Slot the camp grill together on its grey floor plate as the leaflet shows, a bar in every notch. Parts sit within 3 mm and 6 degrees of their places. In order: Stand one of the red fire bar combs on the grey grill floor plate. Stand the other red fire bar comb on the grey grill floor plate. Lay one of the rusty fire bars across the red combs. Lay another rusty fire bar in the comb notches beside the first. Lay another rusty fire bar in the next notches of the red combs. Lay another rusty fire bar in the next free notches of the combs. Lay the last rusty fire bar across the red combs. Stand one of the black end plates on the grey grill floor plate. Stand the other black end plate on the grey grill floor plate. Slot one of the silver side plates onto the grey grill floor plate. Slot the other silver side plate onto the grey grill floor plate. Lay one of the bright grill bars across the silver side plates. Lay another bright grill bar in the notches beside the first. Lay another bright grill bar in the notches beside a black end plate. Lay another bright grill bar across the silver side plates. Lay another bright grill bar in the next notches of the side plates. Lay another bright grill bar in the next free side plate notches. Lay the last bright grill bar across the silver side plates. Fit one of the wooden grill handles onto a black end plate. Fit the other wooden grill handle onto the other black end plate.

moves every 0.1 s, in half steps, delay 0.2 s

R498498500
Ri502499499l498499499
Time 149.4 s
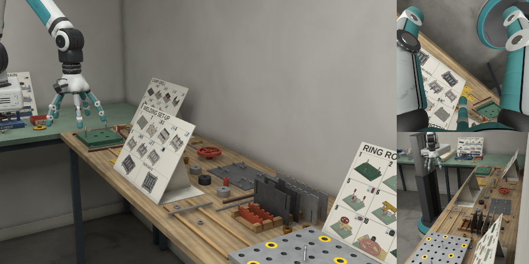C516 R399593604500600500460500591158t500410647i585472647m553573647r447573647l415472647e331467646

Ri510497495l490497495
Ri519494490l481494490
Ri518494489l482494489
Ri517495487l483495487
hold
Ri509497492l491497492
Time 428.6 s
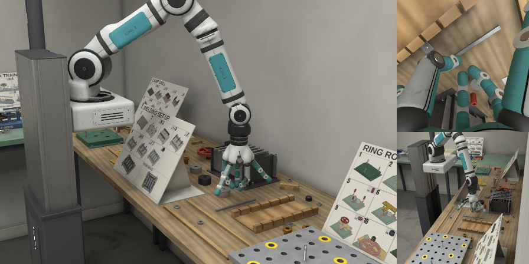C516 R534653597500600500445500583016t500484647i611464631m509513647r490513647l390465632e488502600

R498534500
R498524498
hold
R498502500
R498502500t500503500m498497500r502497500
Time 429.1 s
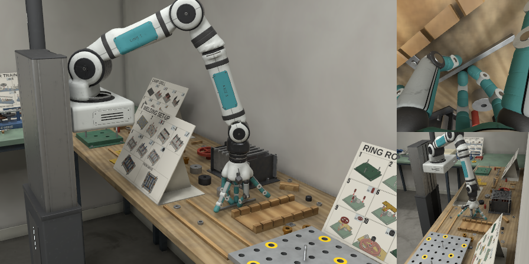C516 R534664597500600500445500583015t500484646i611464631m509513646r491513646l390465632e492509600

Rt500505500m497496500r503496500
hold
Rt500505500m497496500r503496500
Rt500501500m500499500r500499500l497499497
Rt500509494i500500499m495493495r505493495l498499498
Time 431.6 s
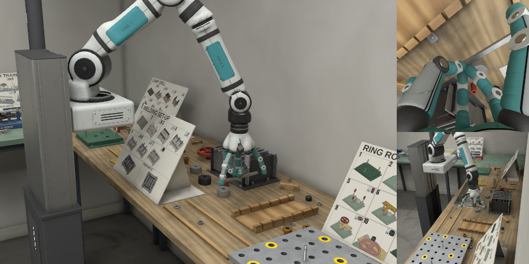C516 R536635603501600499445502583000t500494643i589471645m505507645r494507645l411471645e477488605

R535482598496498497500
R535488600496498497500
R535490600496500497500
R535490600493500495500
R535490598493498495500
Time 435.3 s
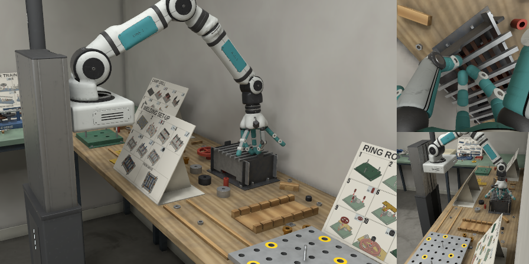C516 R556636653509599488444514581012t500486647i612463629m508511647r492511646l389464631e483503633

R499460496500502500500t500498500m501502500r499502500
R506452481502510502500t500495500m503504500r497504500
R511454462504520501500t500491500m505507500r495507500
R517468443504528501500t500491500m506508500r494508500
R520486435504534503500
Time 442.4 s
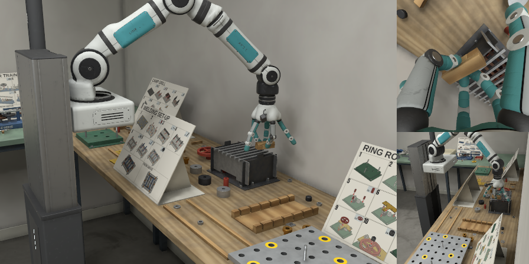C516 R560622639500600500454500589017t500483646i589471645m507514645r492514644l400467640e482496620

R498532547500480500500
R499542526500490500500
R499538506m499473485r500474486
R498520496
R498504496
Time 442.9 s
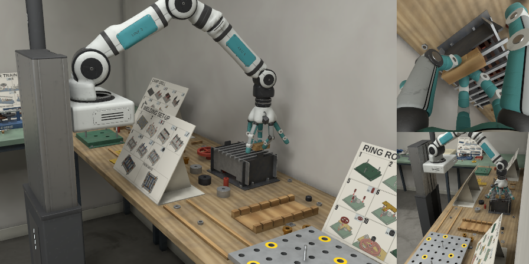C516 R560631648500600499443501582017t500483646i589471645m508514645r492514645l400467640e485502626

Rm500473485r499474486
hold
hold
R498502500m501473485r498474486
R496506502500500498500
R496508502
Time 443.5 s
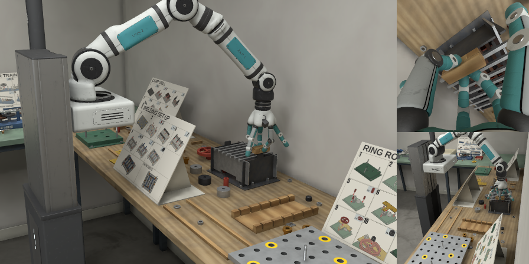C516 R560632648500600499444501583017t500483646i589471645m508514645r492514645l400467640e485502626

R496510501t500533474m502473485r497474486
R498510498
R498508498
R498514498m503473486r496474487
R500498498
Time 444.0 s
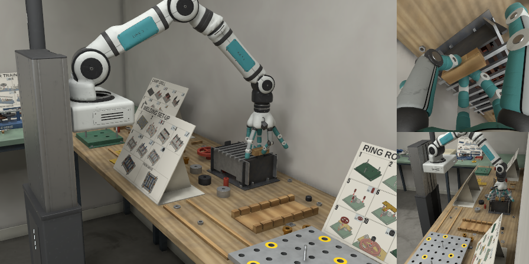C516 R560633648501600499444501583017t500483646i589471645m508514645r492514644l400467640e486503627

R498498498t500531476m486478481r514478482
hold
hold
hold
Rt500531477m488476482r512476482
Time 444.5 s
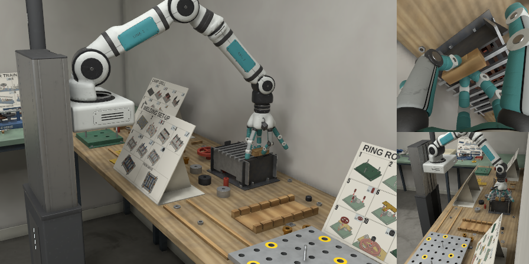C516 R560634648501600499443501582016t500483645i589471645m506514644r494514644l400467640e486503627

hold
R498500500500500498500
R498504500
R498506500
R500508498m489476482r511476482
R500510498
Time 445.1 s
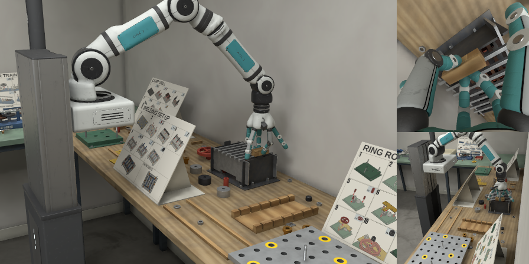C516 R559634648501600499443502582016t500483645i589471645m506514644r494514644l400467640e486504627

R498510498
R498510498
R498506498m490475482r510475482
hold
hold
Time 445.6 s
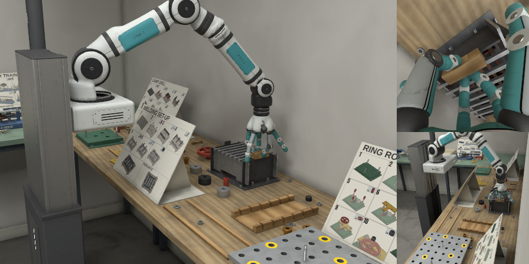C516 R560637648502600499443502582016t500483645i589471645m506514644r493514644l400467640e487505627

R498496498t500522486m492484489r508484489
Rt500505497m498496498r502496498
R498494500t500499500m501500500r500501500
hold
R498494498m500501500r499500500
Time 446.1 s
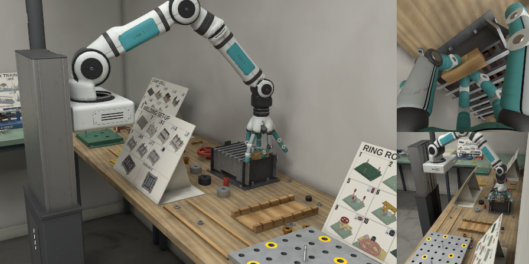C516 R560637648502600499444502582019t500481646i589471645m507515645r493515645l400467640e487505627

Rt500500499m500501499r499500499
R500492498t500497499m502503499r498502499
R500486498t500492499i510497495m507506500r493506500l495498496
R498478498t500492501i513496492m508506502r492507502l491497493
R498476498t500495501i516495489m506504502r494505502l492498494
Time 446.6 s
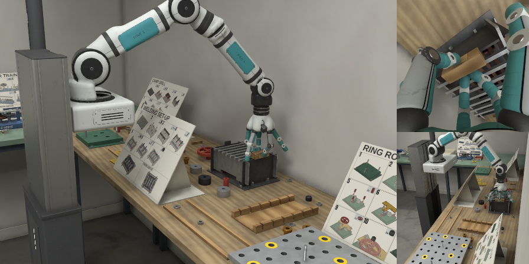C516 R560635648502600499444502582031t500475645i594469643m511520644r488519644l398467639e486504627

R500482500i513496491l496499496
Ri510497493m502501501l496499496
Ri506498495r499500501l494498495
Ri503499497
R498496498
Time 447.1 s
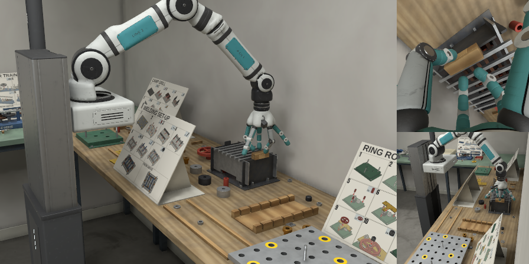C516 R560632648502600499444502582040t500472646i611464631m516523647r484523647l389464631e485502626

R498478498
R494460501t500501501i501500499m499498500r501498500
R478452517t500499500m500499500r501499500
R456458536t500507497i499501501m496494497r504494497l502501502
R438474554498502500500t500502500i501500500m499499500r501498500l500500499
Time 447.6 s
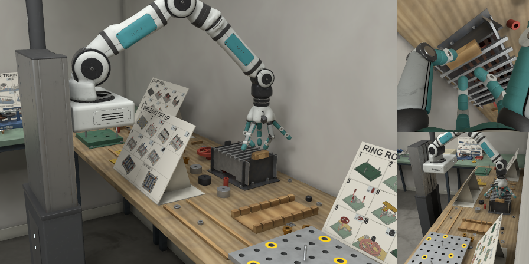C516 R558625650502600499444502583039t500472647i612463629m516522647r484522647l387463629e482497627

R424490566t500503499i500500501m498498499r502497499l501500500
R418498571500502500500t500509496i496501504m495493496r505493496l504501503
R418500569502502500500t500499501i500499500m500500501r499501501l499500499
R420500569502502502500t500501500i500500499m500499500r501499500l499500500
R420500569t500495503i502499498m503504503r497504503l498499498
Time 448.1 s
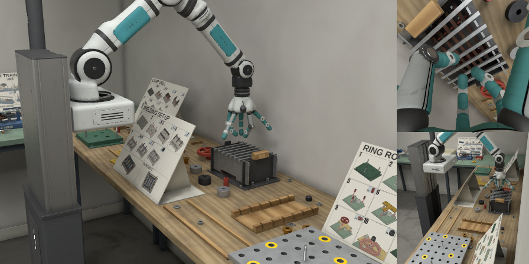C516 R538622668502600498445503583024t500480644i611464631m512516644r488516644l390464631e471489635

R418500569500502502500i502500498r498503501l499500499
R418500569
R420500569502502500500
R420500569502504502500i503499497
R420500569
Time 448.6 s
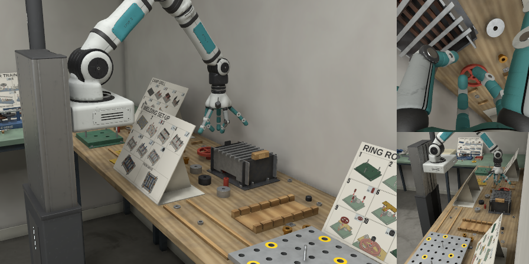C516 R517623688502600499447502584033t500475647i611464631m514520647r485520646l388464629e461486644

R420500567
R420500567502502500500
R420500569i502499498
R420500569502502502500
R420498569
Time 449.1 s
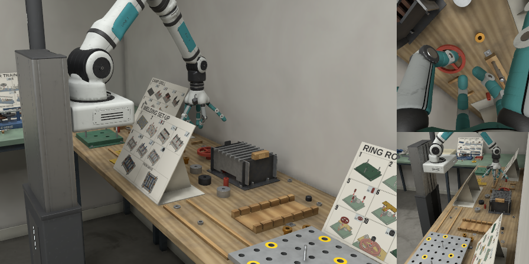C516 R495623707502600499448502586034t500475647i612464630m515520647r485520646l388464629e451486653

R422498568500502502500i500500499
R420500567
R420500569502502502500
R420500569
R420498567502502500500i502499498
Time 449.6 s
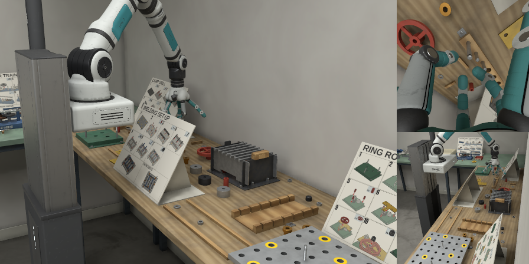C516 R474624727501600499450501587034t500475647i610464632m515520647r485520646l388464629e442489663

R422500566500502500500i502499498
R427498564500502502500
R433500557502502502500i504499496
R449498543
R465498527
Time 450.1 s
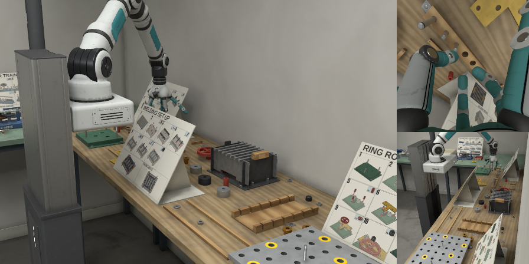C516 R452624747501600500452501588034t500475647i609464633m515520647r485520646l388464629e432494672

R481498512i502499498
hold
hold
Ri504499496
hold
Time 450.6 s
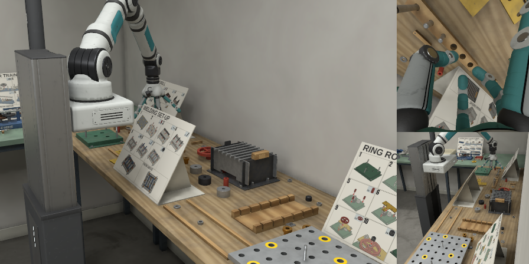C516 R449624750500600500452500588034t500475647i609464633m515520647r485520646l388464629e430496673

hold
hold
R501496496
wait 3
B500502500
B500506500
B500513500
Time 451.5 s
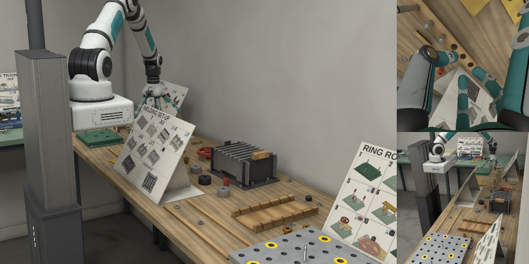C516 R449624750500600500452500588034t500475647i609465633m515520647r485520646l388464629e430496673

B500520500
B500527500
B500533500
B500539500
R499498496 B500543500
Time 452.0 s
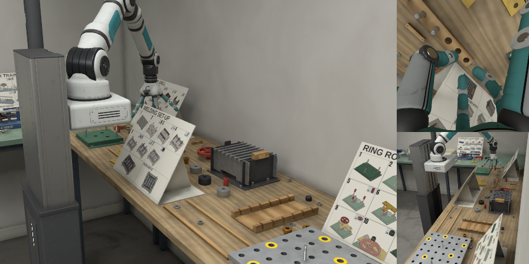C516 R443624760500600500452500588034t500475647i609465633m515520647r485520646l388464629e424496684

B500547501
B500551501
B500555500
B500557500
B500559500
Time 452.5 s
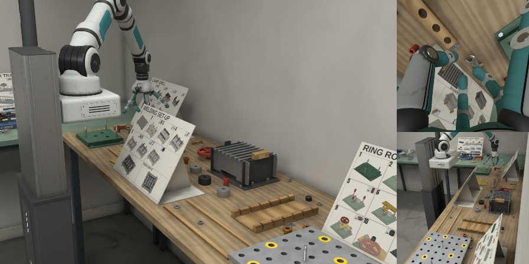C516 R429624783500600500452500588034t500475647i609465633m515520647r485520646l388464629e410496706

B500559500
B500559500
B500557501
B500556501
B500553500
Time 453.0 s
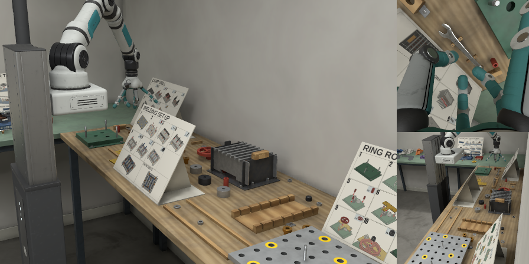C516 R412624810500600500452500588034t500475647i609465633m515520647r485520646l388464629e393496733

B500550500
B500546500
B500541500
B500536500
B500530500
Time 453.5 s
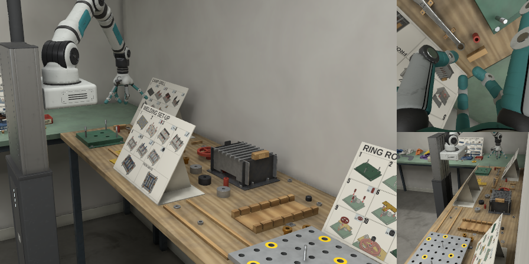C516 R398624833500600500452500588034t500475647i609465633m515520647r485520646l388464629e380496756

B500524500
B500517500
B500510500
hold
hold
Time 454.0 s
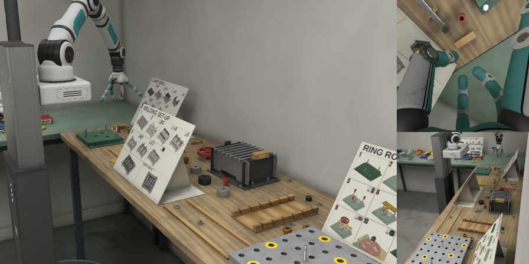C516 R392624842500600500452500588034t500475647i609465633m515520647r485520646l388464629e373496766

hold
hold
hold
hold
hold
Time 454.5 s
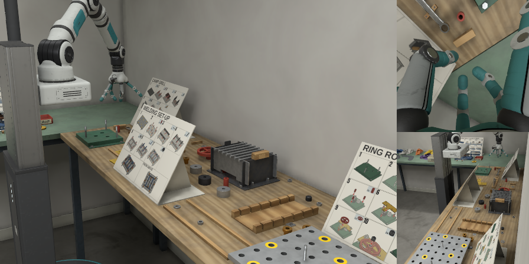C516 R392624842500600500452500588034t500475647i609465633m515520647r485520646l388464629e373496766

hold
R498514496500504500500
R496532497500510500500
R492552497500516500500
R492564497500518500500
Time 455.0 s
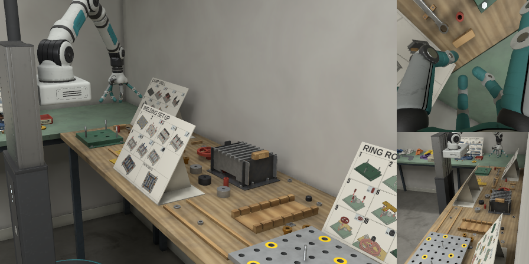C516 R391629843500600500456500590034t500475647i609465633m515520647r485520646l388464629e373498768

R492576497500518500500
R494582497502514500500
R496582497502508500500
R499576496
R499560496
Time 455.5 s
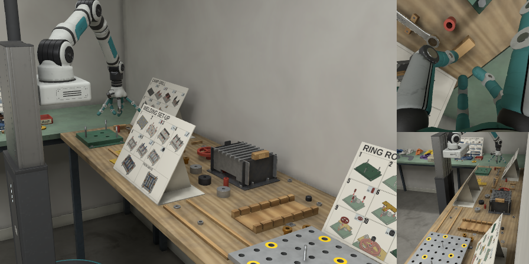C516 R389651842500600499468501595034t500475647i609465633m515520647r485520646l388464629e374511775

R499546496
R500532498
R500522498
R499510496
Rl501500501
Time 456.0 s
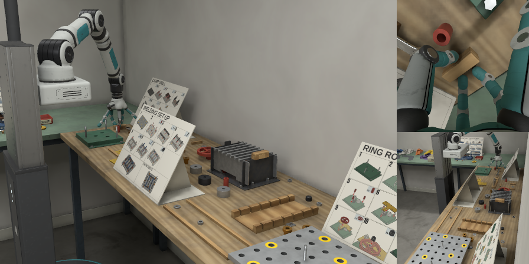C516 R389662843500600500468500595034t500475647i609465633m515520647r485520646l387463629e375520779

Rl500500501
R500498498t500502500m499498500r501499500
Rt500505500m497496500r503496500
Rt500505500m497496500
Rt500505500m496495500r503496500
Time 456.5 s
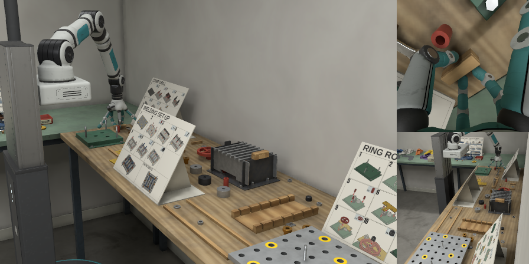C516 R389662842500600500467500595028t500478647i609465633m513518647r487518647l387463629e375520779

Rt500505500m496495500r503496500
Rt500500499m496495500r500500499
Rt500507496i503499497m496494496r504494497
Rt500521487i501500499m490485488r510485489l503501503
Rt500532478i498501502m485477480r515477483l506502505
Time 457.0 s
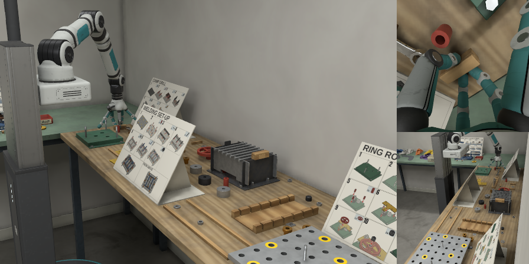C516 R389662842500600500467500595020t500481646i609465633m509514647r490515646l388463630e375520779

Rt500533475i496501504m486475479r514477482l506502505
Ri495501504m488475481r511478484l506502505
Ri495501504m489475481l506502505
Ri495502503m489474481l506502505
Ri497501502r509477484l506502504
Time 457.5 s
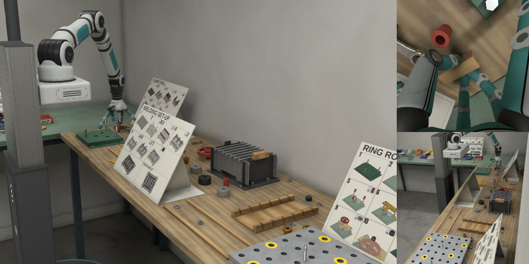C516 R389662842500600500467500595016t500483646i603466638m506514645r493514644l395466636e375520779

Ri497501502m490474480l503501502
R500496498i495502503l502501501
R500486498i496502503m491473480l503501502
R500474498i497501502m491473481r508477485l504501502
R499460496
R499444496m492472481r507476485l503501501
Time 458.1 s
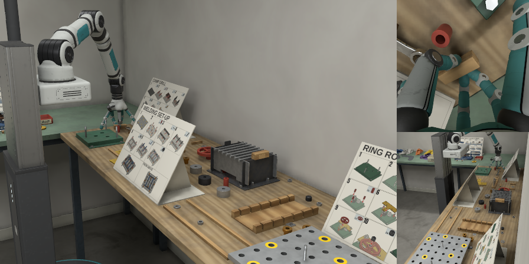C516 R390660843500600500467500595016t500482646i596469642m506514645r493514644l402468641e375518779

R499422496l503501502
R501404494m493472481r506476485l504501502
R512400480
R524408463
R539430441t500532475m493472481r505476486l502501501
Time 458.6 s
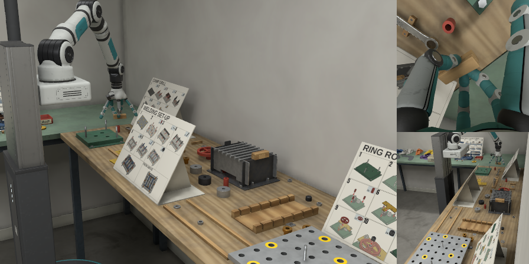C516 R390641842500600500467500595016t500482646i595469643m507513645r493514644l408470644e374503771

R551452425500498500500
R558474414
R559488410498498500500m494472481r504476486
R561494410498498500500
R561494410m495471481r503476486
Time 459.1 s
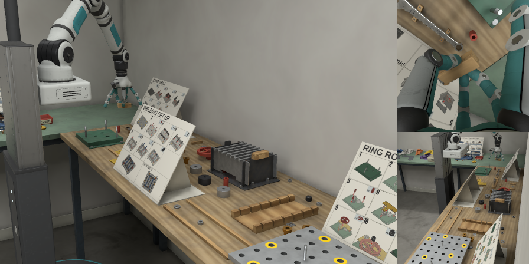C516 R402628823500600501466499594016t500482646i595469643m507513645r493513644l410471645e380488757

R561492410500498500500
R559492410
R559494410500498498500
R561494410t500533474m496471481r502477487
R561494410498498498500
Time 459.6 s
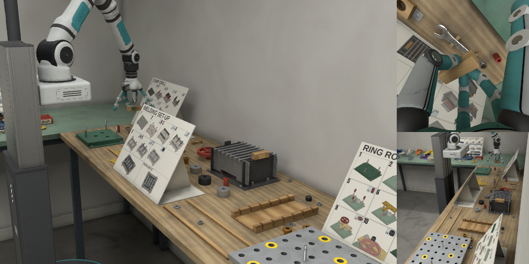C516 R420626797500600501465499593016t500482646i595469643m507513645r493513644l410471645e388482745

R561494410498498500500
R563494411500498500500m497471482r501477488
R564494413
R566494413500498498500
R568494415m498471482r500476488
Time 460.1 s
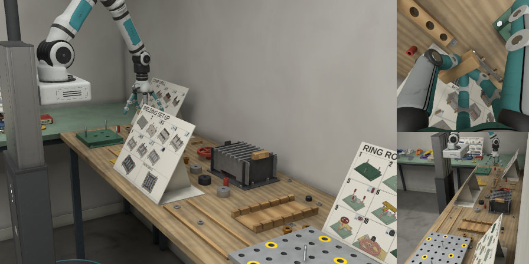C516 R437625773500600501463499593016t500482646i595469643m507513645r493513645l410471645e395478733

R570494417498498500500
R572494418498498500500
R573494420
R575494422500498498500m499471482r499477488
R577494424
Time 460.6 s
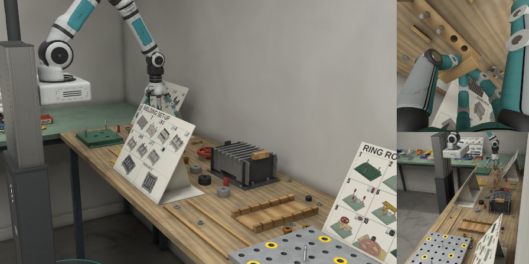C516 R455624753499600500461499592016t500482646i595469643m508513645r492513645l410471645e404479722

R579494425498498498500
R580494429m500471482r498477488
R580492431500498498500
R580494431
R582494431500498500500t500534473r497477489
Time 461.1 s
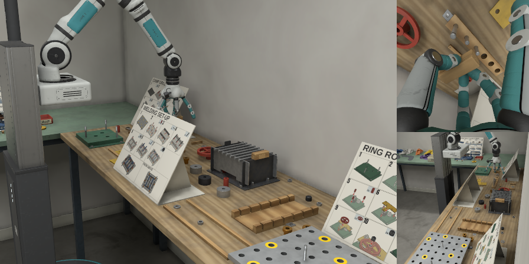C516 R478623731500600500459500591016t500482646i595469643m508513645r492513645l410471645e413483713

R582494431
R582494431500498498500m501470483r496477489
R582494431
R582494431498498498500
R580494431
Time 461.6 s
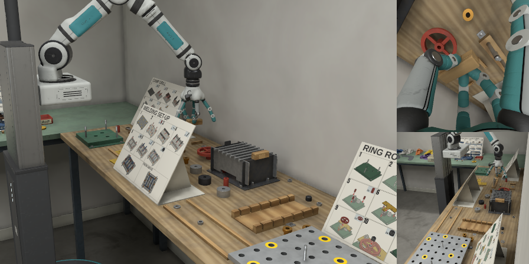C516 R499622714500600501458499591016t500482646i595469643m508513645r492513645l410471645e424492704

R580494433500498500500m502470482r495477489
R582494433
R579498436500498498500
R564516446
R547534460500498498500m502470483r494476490
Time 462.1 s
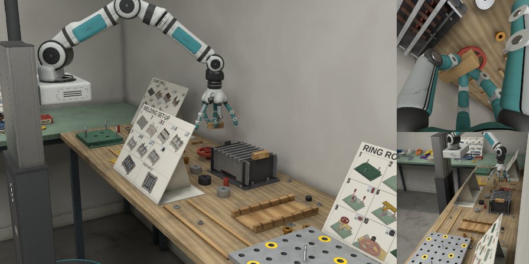C516 R523621693499600500456499590016t500482646i595469643m508512645r492513645l410471645e435508695

R524542479
R505538495
R498520500
R496504501
hold
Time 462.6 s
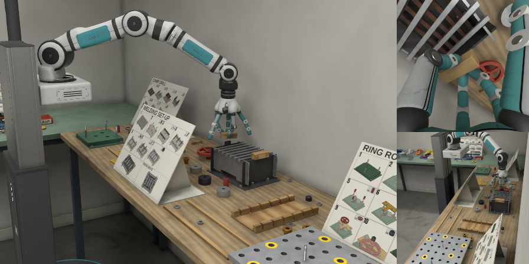C516 R530630687499600500455499589017t500482646i595469643m508512646r490513646l410471645e440520693

hold
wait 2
R496498502
R495496505
hold
hold
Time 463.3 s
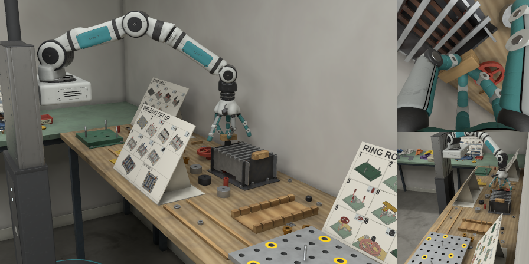C516 R530630688500600500455500589017t500482646i595469643m508512646r490513646l410471645e440519693

R498498500t500534472m502471483r496476488
hold
R498500500500498498500
R496500501499494492500
R494502503500490488500
R492502503502490486500
R492506501500492488500
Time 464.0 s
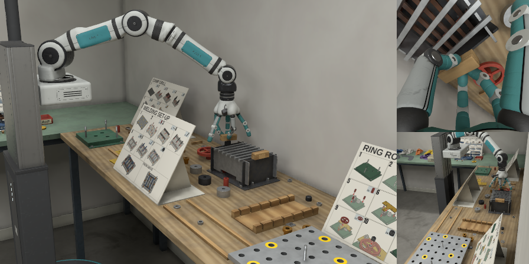C516 R530631688504600500453502588017t500482646i595469643m508512645r490513646l410471645e439516693

R494506501499494492500
R496510502499496496500
R498510500m503471484r495476488
R498514500
R498498500
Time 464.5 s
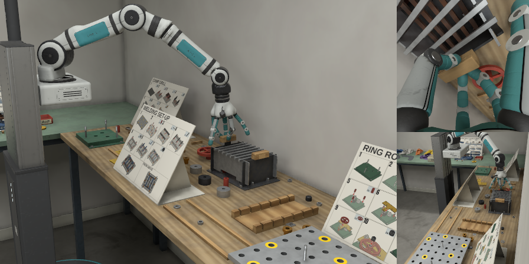C516 R529632689512599501448506585017t500481646i595469643m508512645r490513645l410471645e437513693

hold
hold
hold
hold
hold
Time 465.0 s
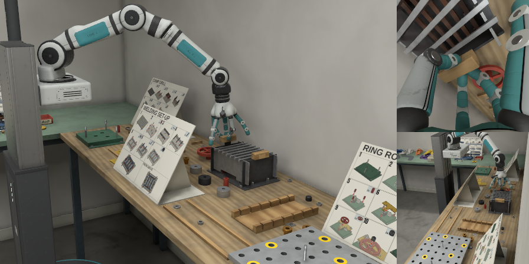C516 R529632689511599501448505585017t500481646i595469643m508512645r490513645l410471645e437513693

R498498500500498500500
R498496500498494502500
R498498500497494504500
R498502502499496504500
R496508502500496502500
